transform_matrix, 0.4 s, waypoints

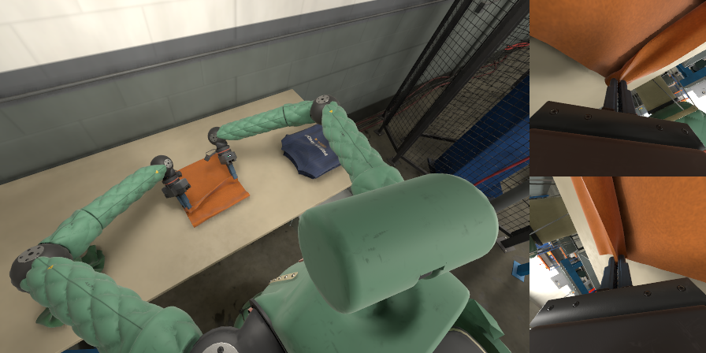R 697 -141 846, -76 2 -66, 65 -1 -76, 4. L 671 117 842, -70 -8 -71, -47 -69 55, 4. Base. Camera 118 198 1828, 42 -39 -82, -58 -81 9
right matrix: 0.024 0.655 -0.755 0.697 1.000 -0.013 0.021 -0.141 0.004 -0.756 -0.655 0.846; gripper: 0.004
left matrix: 0.535 -0.467 -0.704 0.671 -0.715 -0.694 -0.082 0.117 -0.450 0.547 -0.706 0.842; gripper: 0.004
base: 0.000 0.000 0.000

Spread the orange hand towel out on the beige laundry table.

right matrix: 0.026 0.605 -0.795 0.702 1.000 -0.016 0.021 -0.141 0.001 -0.796 -0.606 0.835; gripper: 0.006
left matrix: 0.509 -0.438 -0.741 0.674 -0.715 -0.695 -0.080 0.118 -0.480 0.570 -0.667 0.836; gripper: 0.000
